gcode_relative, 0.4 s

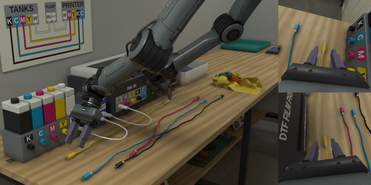R 500 -253 49, 3 -64 -77, -100 -5 0, 42. L 487 353 49, -2 64 -77, 100 3 0, 42. Base. Camera -313 1140 570, 54 -79 -30, -82 -57 0

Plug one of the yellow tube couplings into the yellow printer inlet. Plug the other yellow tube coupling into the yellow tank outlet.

T1 G91 G1 X0.7 Y-17.5 Z-24.4 A-0.1 B-0.1 C-0.1 S29.5
T2 G91 G1 X-0.8 Y18.3 Z-24.4 A0.1 B0.1 C-1.0 S28.9
